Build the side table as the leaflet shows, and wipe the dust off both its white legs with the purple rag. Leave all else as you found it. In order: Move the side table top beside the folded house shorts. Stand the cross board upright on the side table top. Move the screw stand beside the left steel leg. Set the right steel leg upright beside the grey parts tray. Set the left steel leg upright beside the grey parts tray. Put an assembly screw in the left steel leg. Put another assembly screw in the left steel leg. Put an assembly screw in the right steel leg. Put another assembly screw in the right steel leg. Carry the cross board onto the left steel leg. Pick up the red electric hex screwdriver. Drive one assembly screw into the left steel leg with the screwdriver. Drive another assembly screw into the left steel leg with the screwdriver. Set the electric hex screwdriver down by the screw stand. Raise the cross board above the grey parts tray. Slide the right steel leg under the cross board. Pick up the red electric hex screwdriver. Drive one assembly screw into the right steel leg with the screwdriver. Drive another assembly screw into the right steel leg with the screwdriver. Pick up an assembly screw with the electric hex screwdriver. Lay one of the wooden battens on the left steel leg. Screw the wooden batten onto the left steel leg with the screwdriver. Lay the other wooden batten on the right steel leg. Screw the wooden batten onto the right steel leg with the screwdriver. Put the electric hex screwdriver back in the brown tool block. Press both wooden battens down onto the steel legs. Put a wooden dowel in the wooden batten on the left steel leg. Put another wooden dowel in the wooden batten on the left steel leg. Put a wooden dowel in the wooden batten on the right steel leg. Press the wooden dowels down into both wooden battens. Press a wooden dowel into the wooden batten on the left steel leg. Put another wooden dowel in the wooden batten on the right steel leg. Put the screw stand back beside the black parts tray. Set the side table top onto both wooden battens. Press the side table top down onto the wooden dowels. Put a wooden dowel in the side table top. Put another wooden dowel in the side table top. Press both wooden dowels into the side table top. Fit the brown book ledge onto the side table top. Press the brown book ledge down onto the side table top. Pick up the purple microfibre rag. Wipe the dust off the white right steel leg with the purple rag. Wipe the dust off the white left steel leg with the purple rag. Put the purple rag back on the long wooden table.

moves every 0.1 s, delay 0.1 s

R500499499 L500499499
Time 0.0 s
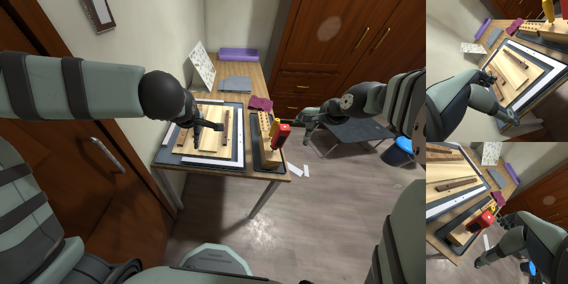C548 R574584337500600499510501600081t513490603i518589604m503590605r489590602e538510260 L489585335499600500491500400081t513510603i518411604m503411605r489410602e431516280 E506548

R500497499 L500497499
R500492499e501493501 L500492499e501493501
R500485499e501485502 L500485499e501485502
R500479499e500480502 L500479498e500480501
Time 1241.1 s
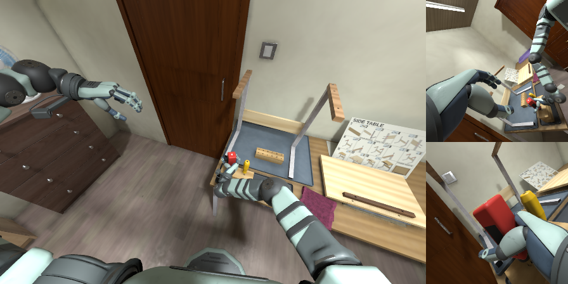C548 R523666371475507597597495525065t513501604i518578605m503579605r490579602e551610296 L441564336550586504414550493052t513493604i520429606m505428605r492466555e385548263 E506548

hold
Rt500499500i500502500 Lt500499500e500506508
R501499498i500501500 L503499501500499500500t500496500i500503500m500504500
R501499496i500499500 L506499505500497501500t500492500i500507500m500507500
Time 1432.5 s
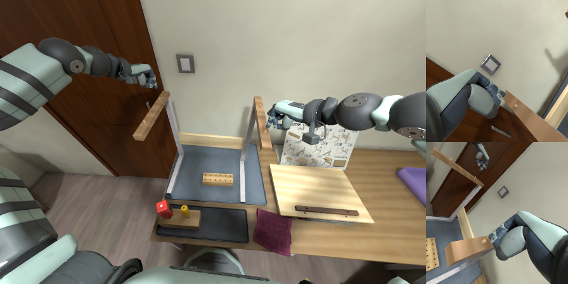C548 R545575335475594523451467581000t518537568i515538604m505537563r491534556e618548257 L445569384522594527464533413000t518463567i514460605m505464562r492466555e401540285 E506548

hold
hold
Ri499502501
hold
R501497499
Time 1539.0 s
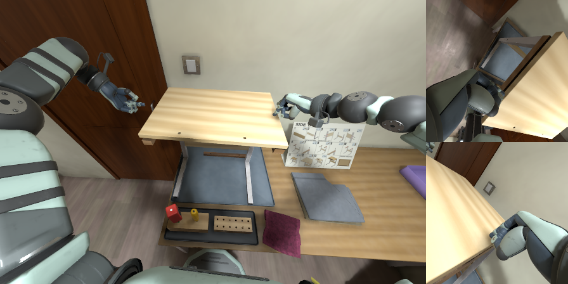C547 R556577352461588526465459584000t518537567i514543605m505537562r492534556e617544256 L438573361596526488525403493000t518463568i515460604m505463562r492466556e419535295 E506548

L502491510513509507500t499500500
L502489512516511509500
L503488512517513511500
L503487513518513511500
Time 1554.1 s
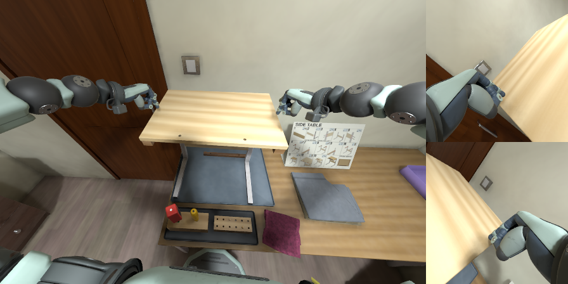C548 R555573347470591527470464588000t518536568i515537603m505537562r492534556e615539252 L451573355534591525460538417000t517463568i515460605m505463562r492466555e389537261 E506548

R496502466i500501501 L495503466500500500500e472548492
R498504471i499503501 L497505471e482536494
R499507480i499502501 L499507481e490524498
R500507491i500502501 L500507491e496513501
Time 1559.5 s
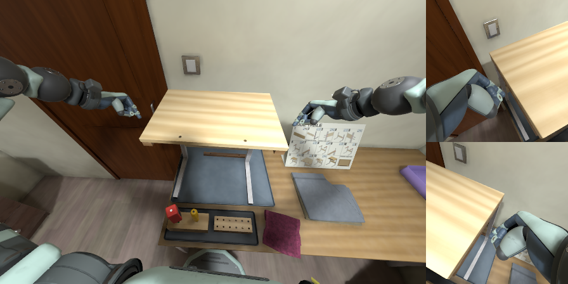C548 R568575337443582495516517597000t518537567i515540605m505537562r492534556e615538251 L437576347556582488502484401000t517463568i515461604m505463562r492466555e386548269 E506548

R510507503482514511500 L491505505481487492500
R508509503482514511500 L494508504481487492500
R505511502482514511500 L497510503480487492500
R502511502482513511500 L499512503480487492500e513492515
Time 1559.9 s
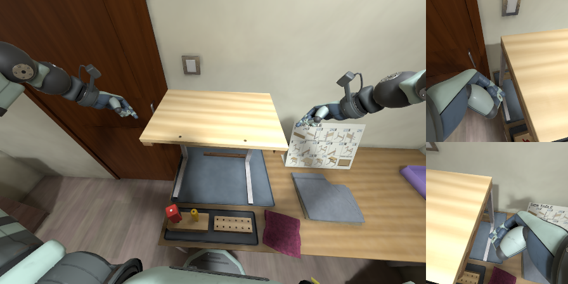C548 R571578338428568488530546583000t518537567i515540605m505537562r492534556e613538256 L434579349569569478517455412000t517463568i515461604m505463562r492466555e391544274 E506548

R501512502482513511500 L500513502480487491500e513492513
R500513502482514511500 L500512502480487491500e513495514
R500513501482514511500 L500512502481488492500e513496515
R500512502482514511500 L501513502481488492500e512499516
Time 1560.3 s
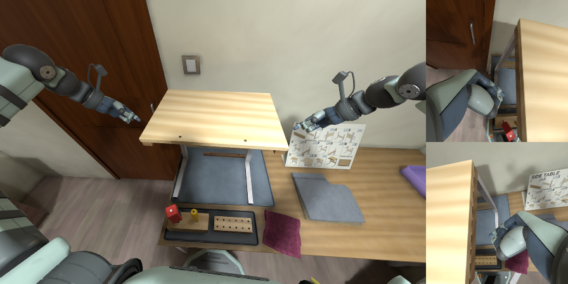C548 R571583340415552488535572559000t518537567i515540605m505537562r492534556e611539262 L434583351582551474524428435000t517463568i515461604m505463562r492466555e396542280 E506548

R501513502482514512500 L501512501480487491500e512502517
R501513501483514512500 L500513501480487491500e511503515
R500513501483514511500 L501512501480487492500
R500512500482514511500 L501512501480487492500
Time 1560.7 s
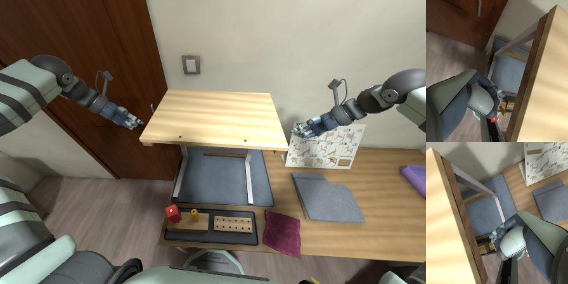C548 R571588341406533495530590530000t518537567i515540605m505537562r492534556e611544267 L435588352592533479524410464000t517463568i515461604m505463562r492466555e400543285 E506548

R500511500483513511500 L501512501482488492500
R500510500485511510500 L501510501484489493500e505509511
R499507500490508506500 L501506499489493495500e504505507
R499503499495504503500 L500503498494496497500e503503505
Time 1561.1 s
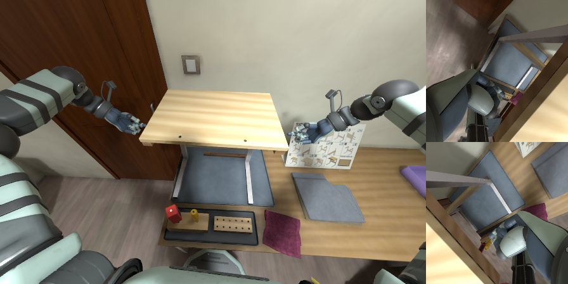C548 R571592342402520505520598504000t518537567i515540605m505537562r492534556e611548269 L435592353598519488518402491000t517463568i515461604m505463562r492466555e402546289 E506548

hold
R500500498 L500500498
R500500498500500500500
R500500499
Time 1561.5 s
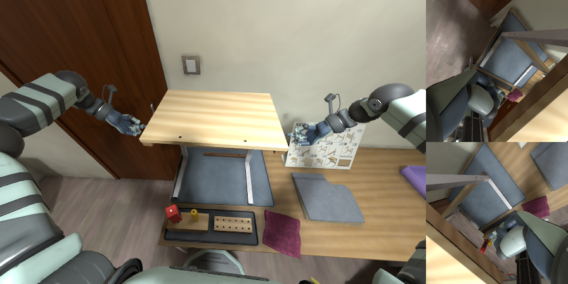C548 R570593342402518508518598499000t518537567i515540605m505537562r492534556e611549270 L435594354598516491515401497000t517463568i515461604m505463562r492466555e402547290 E506548

hold
hold
hold
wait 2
R500499498 L501499497
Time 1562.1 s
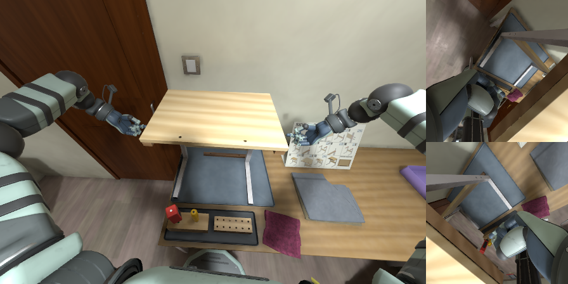C548 R570593342402518508518598498000t518537567i515540605m505537562r492534556e611549270 L435594354598516491516401497000t517463568i515461604m505463562r492466555e402547290 E506548

hold
hold
hold
R500498498502499499500
R500496499504497498500
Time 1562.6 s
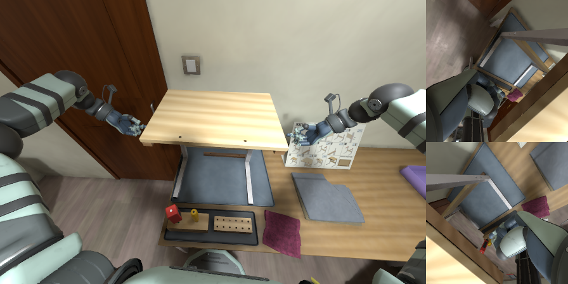C548 R570593342402518508518598499000t518537567i515540605m505537562r492534556e611549270 L435593353598516491515401497000t517463568i515461604m505463562r492466555e401547289 E506548

R500491500509493496500 L500499498
R499487502514490494500
R499484502518487492500 L500498498502501501500
R499483502519486491500 L500496499504503502500
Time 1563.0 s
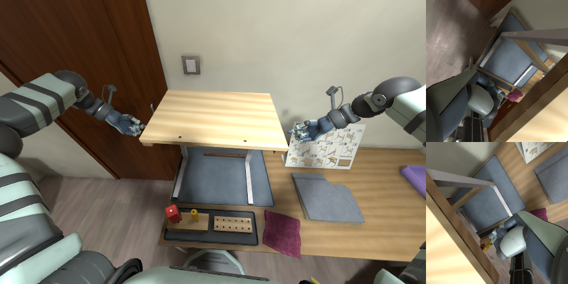C548 R570588343403526498525594522000t518537567i515540605m505537562r492534556e610545269 L435593353598516491516401496000t517463568i515461604m505463562r492466555e401547289 E506548

R499482502520485491500 L501490500510506504500
R500482503520485491500 L501485501515509506500
R501482502520486491500 L501482502519512508500
R500482502520486491500 L502481502520513509500
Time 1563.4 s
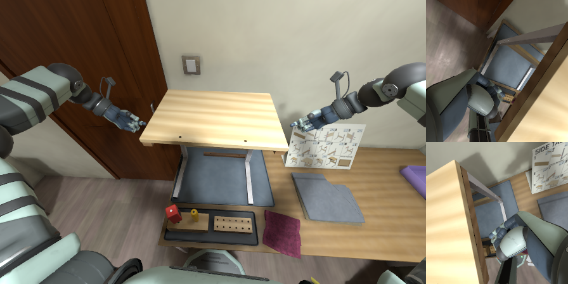C548 R571581344410541487528579554000t518537567i515540605m505537562r492534556e608539266 L435588354594528482522406473000t517463568i515461604m505463562r492466555e402542287 E506548

R499482502520485491500 L502480502521513509500
R498482502519485491500 L501480502521513508500
R492483504519486492500 L501481502520513508500
R485486507520486492500 L501481501520513508500
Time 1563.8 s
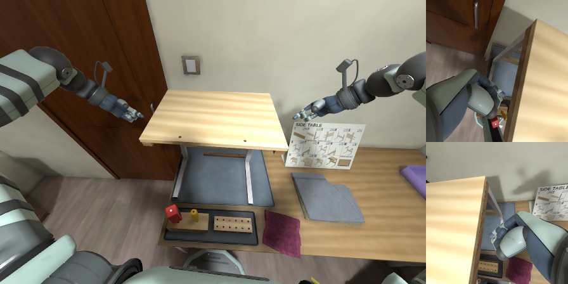C548 R569574346420557482522556580000t518537567i515540605m505537562r492534556e607536264 L435580356585546475525423442000t517463568i515461604m505463562r492466555e402537282 E506548

R475489509520486491500 L502481502521512508500
R467491511520486491500 L502482503521512508500
R462492512520486491500e492500511 L505486506521513509500
R461493513520485491500 L508491509521513509500
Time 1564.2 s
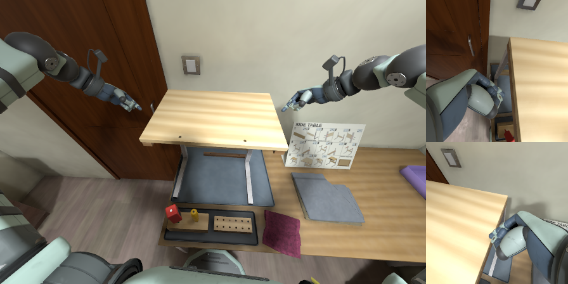C548 R556570352432572486508526596000t518537567i515540605m505537562r492534556e605534265 L436574358573564477519449416000t517463568i515461604m505463562r492466555e400534277 E506548

R462493513520485492500 L511494512521513508500
R462493513520486492500 L513496514520513508500
R462493512520486492500 L513497514521512508500
R462493512519486492500 L513497513521512508500
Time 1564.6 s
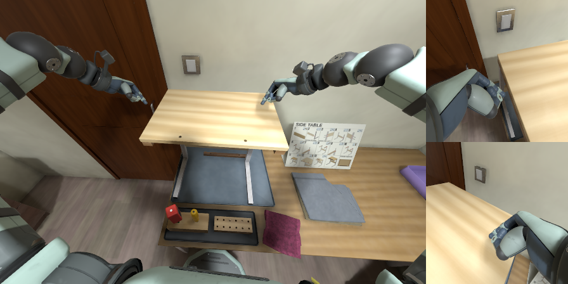C548 R540568358445583495487497599000t518537567i515540605m505537562r492534556e600532270 L441572365560579486505479402000t517463568i515461604m505463562r492466555e400534276 E506548

R459495512517487492500 L513497513521513508500
R456497512516489493500 L513498513521513508500
R452500513513492495500 L513498514521513508500
R449502514509494497500 L513497513521512508500
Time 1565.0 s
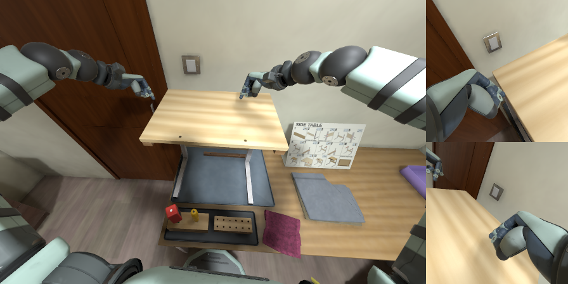C548 R521567365454588507469477592000t518537567i515540605m505537562r492534556e589530278 L446572372548588502486510401000t517463568i515461604m505463562r492466555e399535277 E506548

R447503514508494497500 L513498513521512508500
R447504513508494497500 L512499513520512508500
R447504513508495497500 L510501510517511507500
R447504513508495497500 L509504507513508506500
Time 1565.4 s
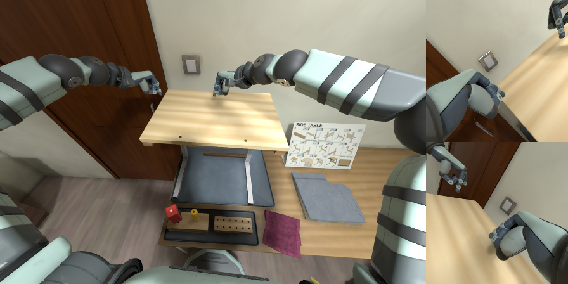C548 R498569371458590513459468586000t518537567i515540605m505537562r492534556e572531286 L451572378539590519466534412000t517463568i515461604m505463562r492466555e399537279 E506548

R447504513508495497500 L506508504508504503500
R450504512508495497500 L503511500504502501500
R457506510506496498500 L501509499
R467508507505497499500 L502504499
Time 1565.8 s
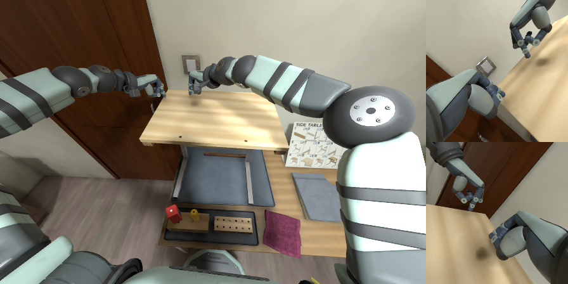C548 R476572377461590519451462579000t518537567i515540605m505537562r492534556e552536292 L452576380538589525461540417000t517463568i515461604m505463562r492466555e399539280 E506548

R482510504504498499500
R495511501
R501508499
R502505498
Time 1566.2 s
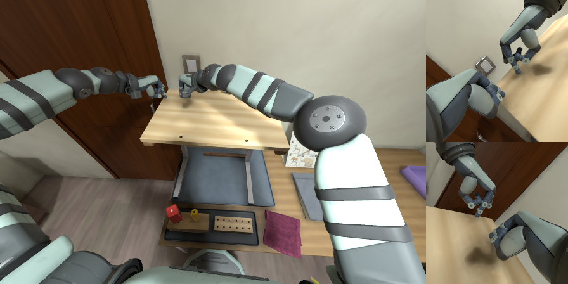C548 R470576379461590521449460577000t518537567i515540605m505537562r492534556e547539294 L453577380538589525461540417000t517463568i515461604m505463562r492466555e399539280 E506548

L500499498
hold
hold
hold
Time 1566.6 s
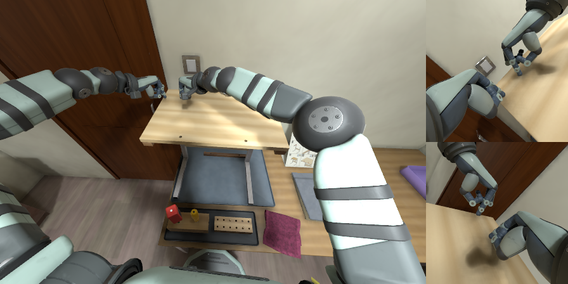C548 R470577379461590521450460577000t518537567i515540605m505537562r492534556e547540294 L452577380538589525461540417000t517463568i515461604m505463562r492466555e399539280 E506548

hold
hold
R502499498 L502499498
R503498497 L503499498
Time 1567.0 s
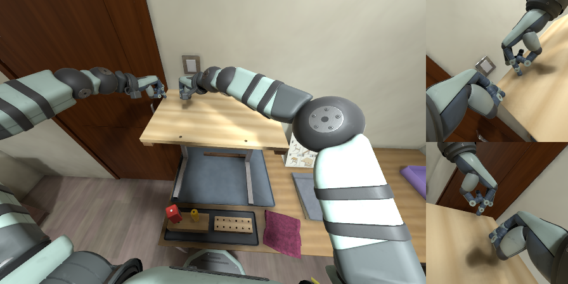C548 R470577379461590521450460577000t518537567i515540605m505537562r492534556e547540294 L453577380538589525461540417000t517463568i515461604m505463562r492466555e399539280 E506548

Re502505503
R502499498
hold
hold
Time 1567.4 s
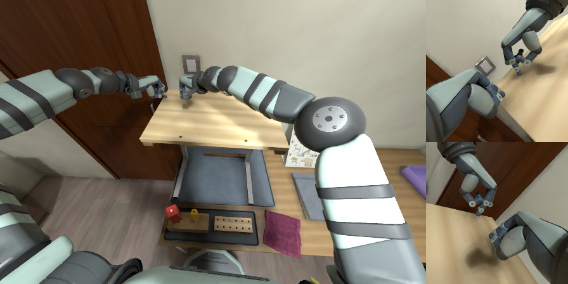C548 R471576379461590521450460577000t518537567i515540605m505537562r492534556e548540295 L453576380538589525461540417000t517463568i515461604m505463562r492466555e399539280 E506548

R501500498
R501501498 L500500498
R501503498 L501502498
R502504498 L502504499
R502505498 L501505499
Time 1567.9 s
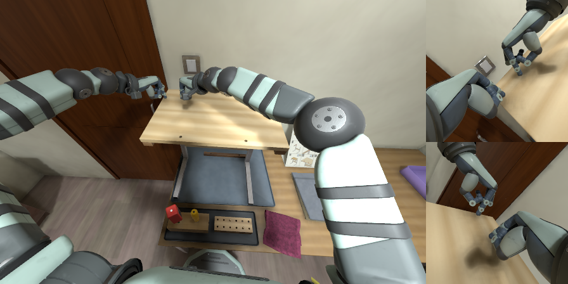C548 R471578379461590521450460576000t518537567i515540605m505537562r492534556e549541295 L453577380538589525461540417000t517463568i515461604m505463562r492466555e399540281 E506548

R502505498 L501505499
R501507498 L501505498
R501509499 L501507499
R501511499 L501509500i500499500
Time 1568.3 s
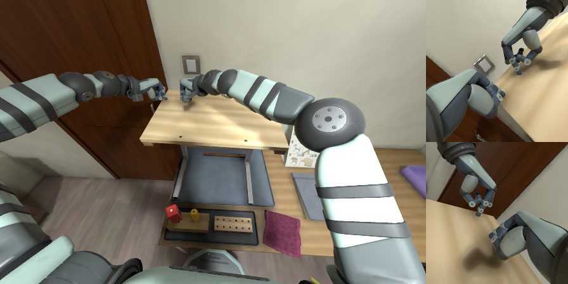C547 R471579379460589522450459576000t518537567i515541605m505537562r492534556e549541296 L453579380538589525461540417000t517463568i514460605m505463562r492466555e398541282 E506548

R501514500i500498499 L501511500
R500516501 L502513501i500499500
R500518501i500496499 L502515501i500498501
Ri500497499 L502516502
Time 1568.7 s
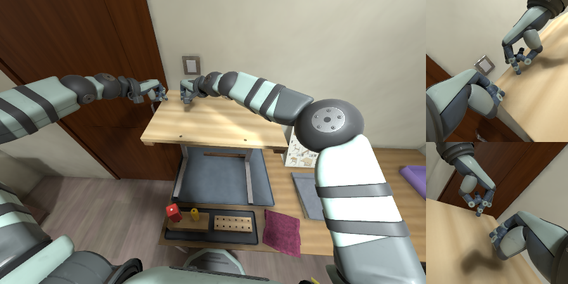C547 R471579380460588523450457576000t518537567i514543605m505537562r492534556e549542298 L453579382538588527462542418000t517463568i514459605m505463562r492466555e398541284 E506548

R500519502 L502516502
Li500501500
Li500503499
Ri500494498
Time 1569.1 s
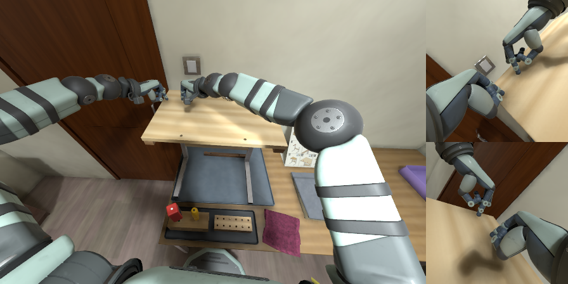C547 R471579381460588524451457575000t518537567i514545606m505537562r492534556e549542299 L452579382538588528462542418000t517463568i514457605m505463562r492466555e398542284 E506548

Ri501494498 Li501504499
Ri501493498
Li501505498
Ri501492498
Ri502490496 Li501505498
R500519503i502489496 L502517503i501507497
R500521503i501490496 L502519503
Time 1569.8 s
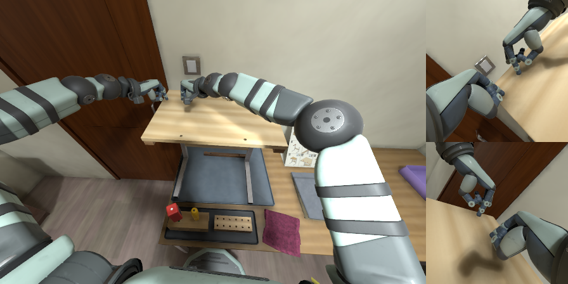C547 R471579381459588524451457575000t518537567i514544606m505537562r492534556e549542299 L453579382538588528462542418000t517463568i514458605m505463562r492466555e398542284 E506548

R500523502i502488496 L502521503
R500524502i502490496 L502522502i501506498
hold
Ri501488496
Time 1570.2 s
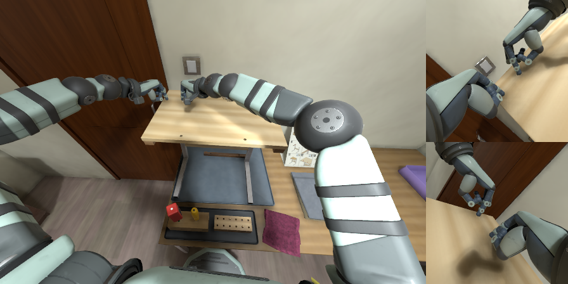C547 R471579381459588525451456575000t518537567i515544606m505537562r492534556e549543299 L452579382539588528462543418000t517463568i514458605m505463562r492466555e398542285 E506548

Ri501489496
Ri501488496
Ri502486495
hold
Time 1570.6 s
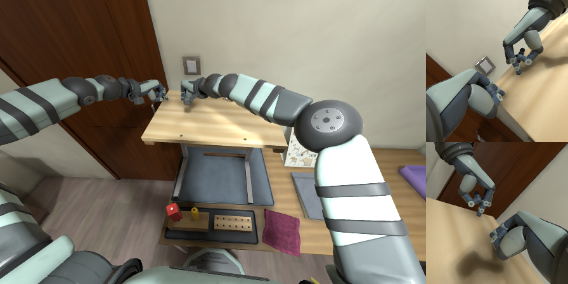C547 R471579381459588525451456575000t518537567i514543605m505537562r492534556e550543299 L453579382539588528462543418000t517463568i514458605m505463562r492466555e398542284 E506548

R500523503 Li501508497
Ri503486495
R500521503 L502520504
R500519503 L502517504
R501512502i503486495 L502511503i502509497
R502504501 L502503502i502509497
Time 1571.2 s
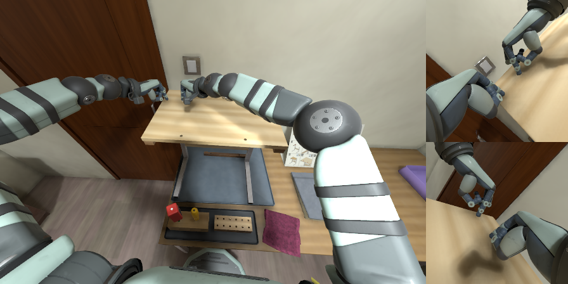C547 R471579381459588524450457575000t518537567i514541605m505537562r492534556e549542298 L453579382539588528462542418000t517463568i514459605m505463562r492466555e398541284 E506548

R506494500 L506492500
R513485497498501499500i503488495 L513482497498501501500e506493502
R529481493499502500500i502492496 L529478493500503500500
R544485490500504500500i499504502 L543484490501504500500i499499500
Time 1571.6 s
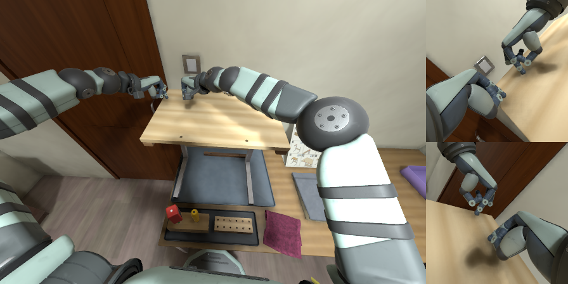C548 R475575379461590521450460577000t518536568i516533602m505537562r492534556e554537292 L457575380538589524460539417000t517463568i516465603m505463562r492466555e402538281 E506548

R555493491500505500500i499506502 L554492491502504500500i499497501
R559498494499505500500i499506502 L558497493501504500500
R559501495499504500500i499504501 L559500495500505500500i499496501
R557501495499504500500i499504501 L558500495501505500500i499496501
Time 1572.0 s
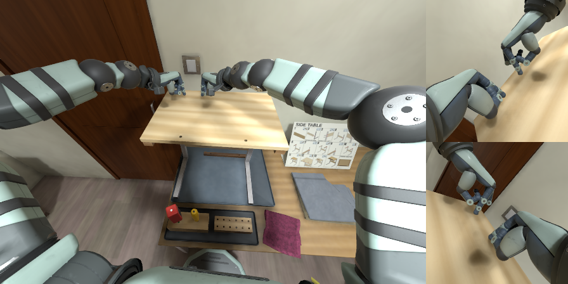C548 R497572377463590523456461581000t518537568i515537604m505537562r492534556e572532288 L479572378539589523455540420000t517463568i515463604m505463562r492466555e411533288 E506548

R557500494499505500500i500503501e539501486 L557500493501505500500
R558498492499505500500i500501500e537503484 L557499492501505500500i500499501
R559499492499505500500i500501501e534504483 L558498492501505500500
R559500493499505500500 L558498492501505500500i500499500
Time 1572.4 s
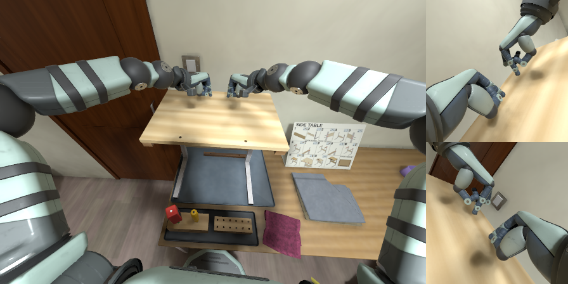C548 R523572374464590525462461584000t518537568i515538604m505537562r492534556e589532279 L504572375541589520449541424000t517463568i515461604m505463562r492466555e426530294 E506548

R558501493499505500500 L558499493501505500500i499498501
R556500494499504499500i499502501 L557500494501504500500i499499501
R552501494499504499500 L552501494501504500500
R545503494500504500500 L544502494502504499500
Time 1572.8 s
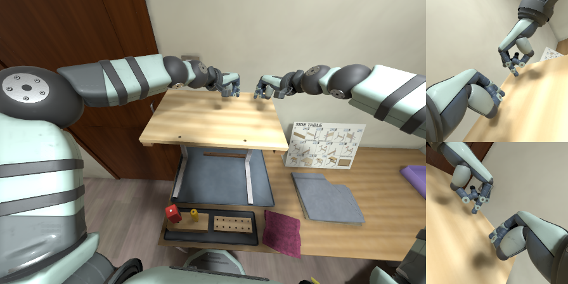C548 R544572373466590526467462587000t518537567i515540604m505537562r492534556e598534273 L527571373542589518444541428000t517463568i514459605m505463562r492466555e439530298 E506548

R529507495500503500500 L528506496501503499500i500499500
R513509497 L513508498
R502508499 L502508499
R498505500 L498505499i500499501
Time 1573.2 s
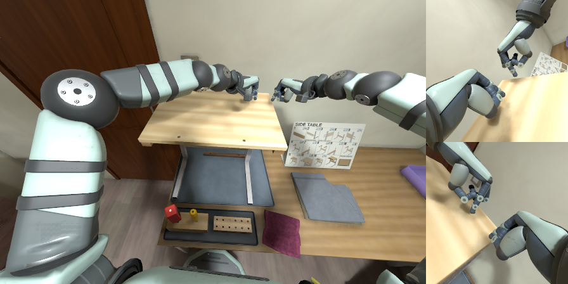C548 R559576371467590528471462588000t518537567i514540604m505537562r492534556e603537269 L541574372543589517441542431000t517463568i515461604m505463562r492466555e449533301 E506548

hold
L499500498
hold
hold
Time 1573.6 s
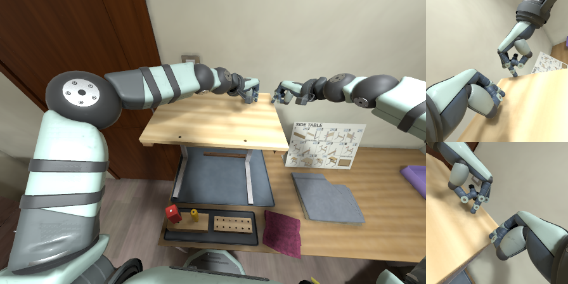C548 R559577371467590527471463588000t518537567i514540604m505537562r492534556e604537268 L541575371543588517441542431000t517463568i515460604m505463562r492466555e450533301 E506548

hold
hold
R497500499 L497500499
R496500499 L495500499e498504503
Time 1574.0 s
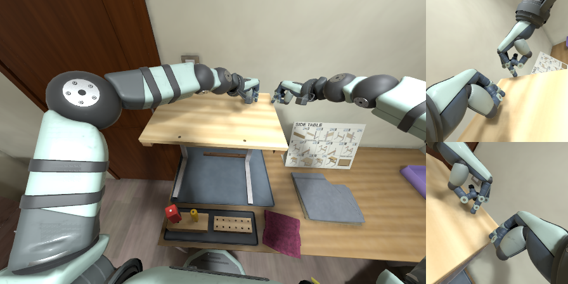C548 R559577371467590527471463588000t518537567i514540604m505537562r492534556e604537269 L541575371543589517441542431000t517463568i515460604m505463562r492466555e450533301 E506548

R495499499 L495499499e497505503
R496499499 L496499499
hold
hold
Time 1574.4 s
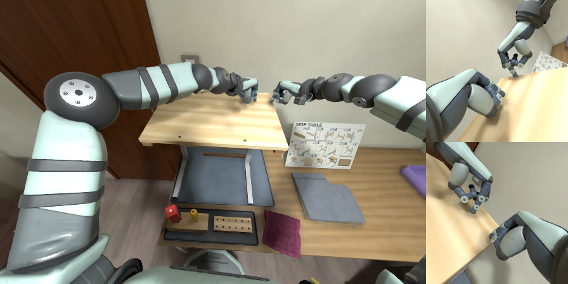C548 R558577372467590527471463588000t518537567i514540604m505537562r492534556e604537269 L540575372543588517441542431000t517463568i515460604m505463562r492466555e449534301 E506548

hold
R499500498 L499500499
L499501499
R499502499 L498503499
R498504499 L498504499
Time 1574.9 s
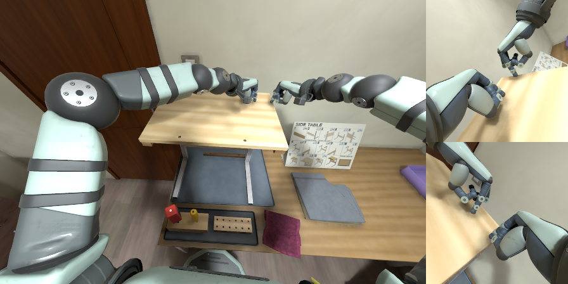C548 R558577372467590528471463588000t518537567i514540604m505537562r492534556e604537269 L540576372543589517441542431000t517463568i515460604m505463562r492466555e449534301 E506548

R498505499 L498505499
R499506498 L499505498
R499508498 L499505499
R499510499 L499506500
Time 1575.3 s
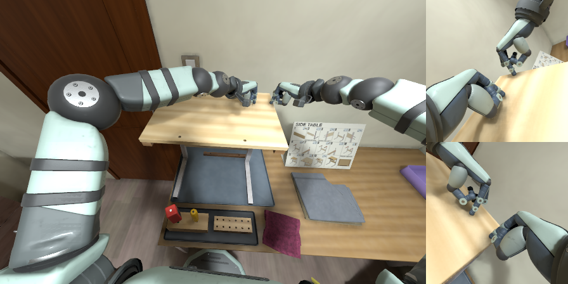C548 R558578372467590529471461588000t518537567i514541605m505537562r492534556e604537269 L540578372543588517441542431000t517463568i515460604m505463562r492466555e449535303 E506548

R499513500 L499506500
R499515500 L499508500i500501500
R499517500 L499510501
R498519501 L499512502i500501500
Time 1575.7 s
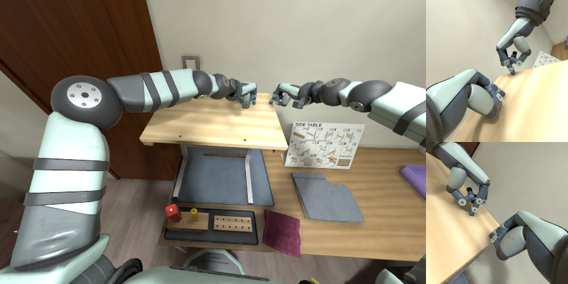C547 R558579373466589530472460587000t518537567i514542605m505537562r492534556e605538271 L540579373544588518442544431000t517463568i515459605m505463562r492466555e449536304 E506548

R498521501 L500514502
R498523502i500497499 L500515502
L500516502
R498524503i501496499 L500516503
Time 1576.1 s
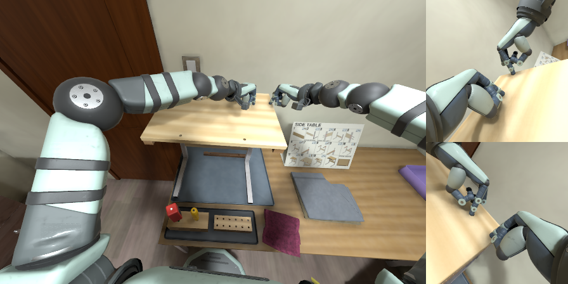C547 R558579373466589531472459587000t518537567i514543605m505537562r492534556e605539272 L540579374545587519442545432000t517463568i514458605m505463562r492466555e449536306 E506548

Li500502499
Ri501495498
L501516504
R498524503i501494498
Ri501496499
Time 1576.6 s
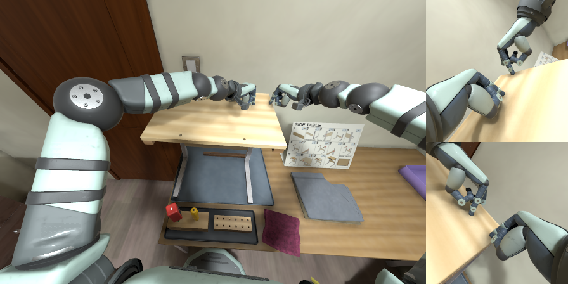C547 R558579374466588532472458586000t518537567i514544606m505537562r492534556e605539272 L540579374545587520442545432000t517463568i514459605m505463562r492466555e449537306 E506548

Ri501495498
Ri501494498
Ri501493497
hold
